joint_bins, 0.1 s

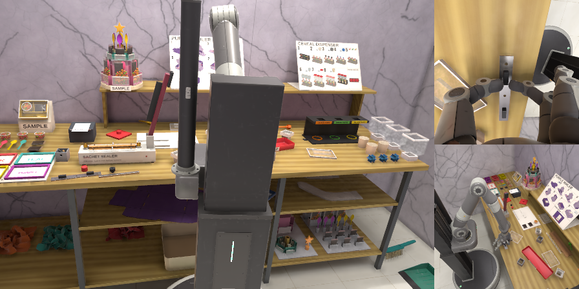R joints -14 29 -20 137 20 24 135, 400 -34 19, -6 -1 -100, -99 -16 6, 9, tips 0 -18 159, 30 104 173, 0 14 161, -30 106 171. Torso joints 734. Base. Camera -1008 149 739, 91 -8 -40, -6 -100 7

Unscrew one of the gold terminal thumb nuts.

128 128 128 128 128 128 128 33 128 128 128 128 131 126 128 128 128 128 129 127 128 128 128 128
